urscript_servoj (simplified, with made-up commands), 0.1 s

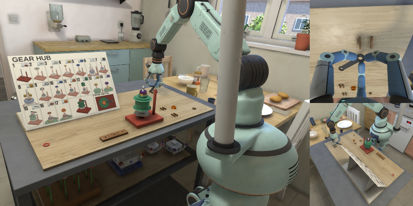R joints 18 43 81 3 47 107, 544 -185 58, 1 -1 -100, -60 -80 0, 18, tips 0 -20 133, 13 8 133, -13 8 132. Torso joints 264. Base. Camera -295 715 466, 62 -68 -39, -71 -70 8
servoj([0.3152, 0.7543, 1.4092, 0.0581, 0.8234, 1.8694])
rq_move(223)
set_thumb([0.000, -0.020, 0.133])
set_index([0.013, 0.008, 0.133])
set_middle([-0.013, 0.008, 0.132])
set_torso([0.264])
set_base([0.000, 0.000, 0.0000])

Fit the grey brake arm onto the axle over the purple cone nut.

servoj([0.2898, 0.7034, 1.4806, 0.0530, 0.8102, 1.7404])
rq_move(249)
set_thumb([0.000, -0.010, 0.127])
set_index([0.001, 0.001, 0.123])
set_middle([-0.001, 0.001, 0.124])
set_base([0.000, 0.000, -0.0002])
